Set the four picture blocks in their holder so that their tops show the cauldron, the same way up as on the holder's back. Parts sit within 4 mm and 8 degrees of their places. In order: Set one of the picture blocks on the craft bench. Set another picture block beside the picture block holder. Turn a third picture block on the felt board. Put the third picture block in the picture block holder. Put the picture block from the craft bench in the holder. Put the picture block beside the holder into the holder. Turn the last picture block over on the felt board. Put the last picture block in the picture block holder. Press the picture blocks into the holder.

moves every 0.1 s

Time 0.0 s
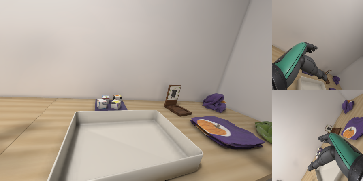C515 R562479284414497551550512586096t515488623i521606624m504606625r487607622l472604602e623555247 L424480289585497553553520417096t515512623i521394624m504394625r487393622l472396602e378554193 E481488

hold
R500497499 L500497499
R501492497e499494500 L501491497e502495501
R501485496501500500500e499488499 L501484496501500500500e503490501
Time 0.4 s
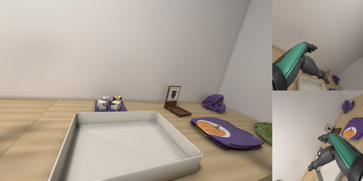C514 R561479285414496551550512586096t515488623i521606624m504606625r487607622l472604602e623557248 L424480289584497553553520417096t515512623i521394624m504394625r487393622l472396602e378556194 E481488

R502479495e498483497 L502477495e505483500
R501477497e499480496 L501477498e505479500
R500471499500500500500e500473494 L500470498e506474501
R500471499e500473494 L500471499500500501500e506474501
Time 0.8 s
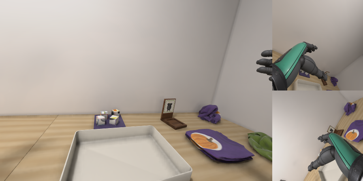C510 R559483292413496549549511587096t515488623i521606624m504606625r487607622l472604602e620562256 L421483295584496554554521418096t515512623i521394624m504394625r487393622l472396602e378562201 E481488

R500473499e499475494 L501473500e506474499
R500475499e499477495 L500475501e506475498
R500476500e499478495 L500476501e506476497
R500477501500500500500e498479495 L500478500e506477496
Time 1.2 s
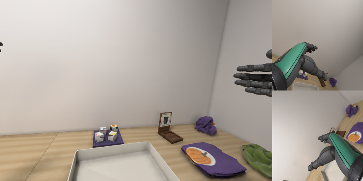C506 R556488300413496549548511587096t515488623i521606624m504606625r487607622l472604602e618567262 L419488302584497555554522419096t515512623i521394624m504394625r487393622l472396602e379567208 E481488

R500477501e498480495 L500478500e506477496
R500477500e498479494 L499478500e506477497
R500478500e498479494 L500478501e506477497
R500477500e498478495 L500478501e506477498
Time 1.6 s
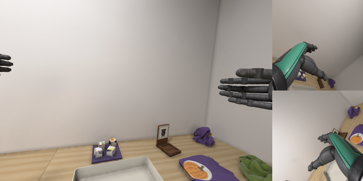C503 R554493308412496548547511587096t515488623i521606624m504606625r487607622l472604602e614573268 L416493309583497555555522419096t515512623i521394624m504394625r487393622l472396602e379571213 E481488

R500478501e498479495 L500478501e506477498
R500478501e498479495 L500478501e506478499
R499479501e498480496 L500479501e506478499
R499479501e498479496 L499480502e506479499
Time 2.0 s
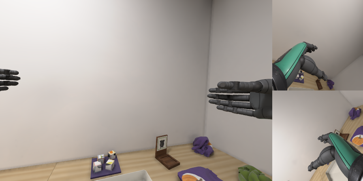C500 R551497315412496548547511588096t515488623i521606624m504606625r487607622l472604602e611577273 L414497316583497556555521419096t515512623i521394624m504394625r487393622l472396602e380575219 E481488

R499480502e498480496 L499481502499500499500e506480499
R500481502499501500500e497481497 L499482502e507481500
R500485502e494486497 L500486502e507483498
R500490502e493492498 L500491502e506489498
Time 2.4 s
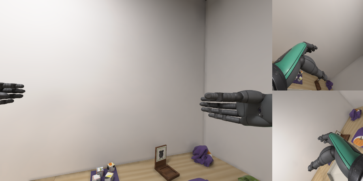C497 R549501322412496548547512587096t515488623i521606624m504606625r487607622l472604602e608581278 L411502322583497556555520419096t515512623i521394624m504394625r487393622l472396602e381578224 E481488

R499497502e495498500 L500497502e504496501
L499501502499500500500e502501503
hold
hold
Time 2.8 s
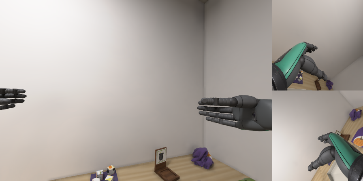C497 R549503323412496548548512587096t515488623i521606624m504606625r487607622l472604602e606582278 L411504323583497556555520419096t515512623i521394624m504394625r487393622l472396602e382579225 E481488

hold
hold
B500499503
B502494511
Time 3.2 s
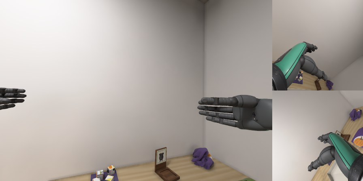C497 R549503323412496548548512587096t515488623i521606624m504606625r487607622l472604602e607582278 L411504323583497556555520419096t515512623i521394624m504394625r487393622l472396602e382579226 E481488

B506487525
B510480540
B513474553
B515468563
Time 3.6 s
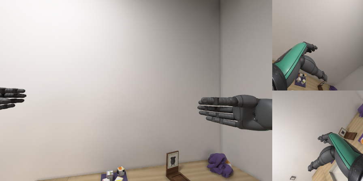C497 R549502323413496548548512587096t515488623i521606624m504606625r487607622l472604602e607582275 L411503323583497556555520419096t515512623i521394624m504394625r487393622l472396602e381579227 E481488

B517464572
B518462577
B519462580
B520462579
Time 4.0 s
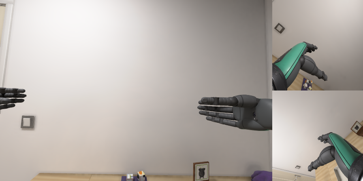C496 R549502323412496548548512587096t515488623i521606624m504606625r487607622l472604602e606582279 L411503323583497556555520419096t515512623i521394624m504394625r487393622l472396602e381579225 E481488

B519464575
B517466568
B514471559
B511476548
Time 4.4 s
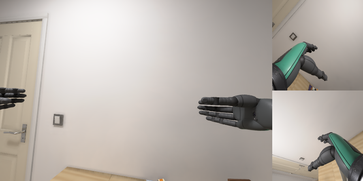C497 R549503323412496548547512587096t515488623i521606624m504606625r487607622l472604602e606582276 L411503323583497556555520419096t515512623i521394624m504394625r487393622l472396602e380579226 E481488

B507483535
B504490520
hold
hold
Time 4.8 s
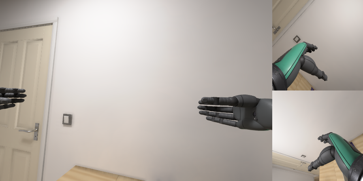C497 R549503323412496548547512587096t515488623i521606624m504606625r487607622l472604602e606582279 L411503323583497556555520419096t515512623i521394624m504394625r487393622l472396602e381579225 E481488

hold
hold
hold
E499501
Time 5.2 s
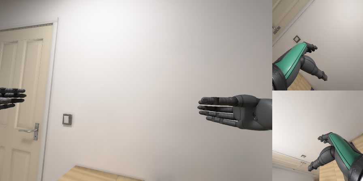C497 R549502323412496548548512587096t515488623i521606624m504606625r487607622l472604602e606582279 L411503323583497556555520419096t515512623i521394624m504394625r487393622l472396602e381579225 E481488

E489516
E470544
E445579
E424609
